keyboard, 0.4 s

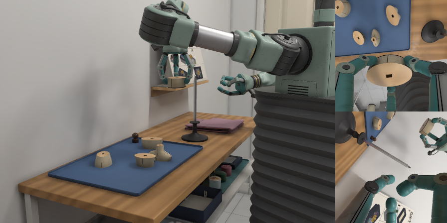R 229 175 1445, -94 12 -32, -12 -99 -4, 10, tips 0 0 147, 16 10 108, -17 10 108. L 28 112 1187, 1 100 -1, 5 1 100, 62, tips 0 36 146, 32 -20 146, -37 -21 147. Base. Camera 1228, 0 19 98, 100 1 0

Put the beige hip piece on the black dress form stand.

R> a24 r1 s8 j1 L> d59 r27 w95 x15
